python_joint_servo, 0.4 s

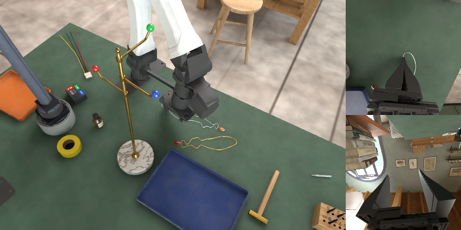R joints -2 -53 170 -18 85 -6, 350 -300 127, 99 5 -15, -7 99 -10, 75. L joints 15 1 132 56 88 11, 216 244 13, -16 1 -99, 6 100 0, 0. Camera 514 -140 678, -32 46 -83, 78 62 4
right.servo_j([-0.035, -0.925, 2.960, -0.310, 1.486, -0.112])
right.gripper.move(0.075)
left.servo_j([0.259, 0.016, 2.298, 0.982, 1.539, 0.194])
left.gripper.move(0.000)

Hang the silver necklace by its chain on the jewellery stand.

left.servo_j([0.275, -0.022, 2.297, 1.003, 1.542, 0.172])
